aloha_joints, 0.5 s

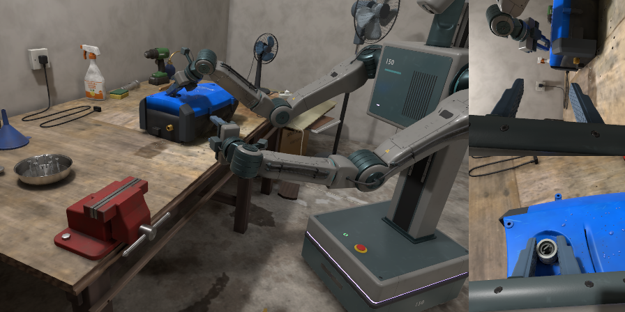R joints 54 13 70 -27 -88 40, 806 -491 760, 43 -63 -65, -83 -56 -1, 25. L joints 51 -11 49 83 -78 9, 771 -95 741, 8 -100 4, 1 -4 -100, 60. Torso joints 425. Camera 1094 790 1087, -37 -83 -41, -92 38 8
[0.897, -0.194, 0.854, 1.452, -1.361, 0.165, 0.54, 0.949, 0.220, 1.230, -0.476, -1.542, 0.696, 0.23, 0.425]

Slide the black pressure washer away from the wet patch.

[0.895, -0.195, 0.861, 1.449, -1.361, 0.169, 0.54, 0.766, 0.350, 1.576, -0.362, -1.723, 0.661, 0.00, 0.425]
